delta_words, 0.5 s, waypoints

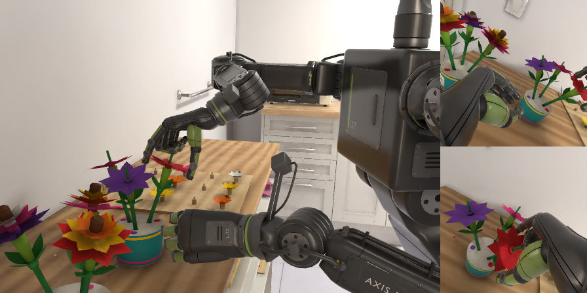R -101 233 804, -31 93 -18, -94 -27 19, 55, tips 15 -1 125, 15 95 126, 6 44 73, -10 40 65, -22 39 59. L -52 289 642, -36 40 84, 93 16 32, 11, tips 15 -34 124, 21 -60 125, 4 -60 125, -12 -60 122, -28 -62 109. Base. Camera 419, 0 23 97, 100 -1 0

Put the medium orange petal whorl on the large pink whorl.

R right 14 up 43 away 30 tipaway 1 ccw 1 tipright 1 open 1t500499500i500501500m500500500r500500501l501500501 L right 0 tipaway 0 close 1t500500500i500500500m500500500r500500500l500500500 B500500500
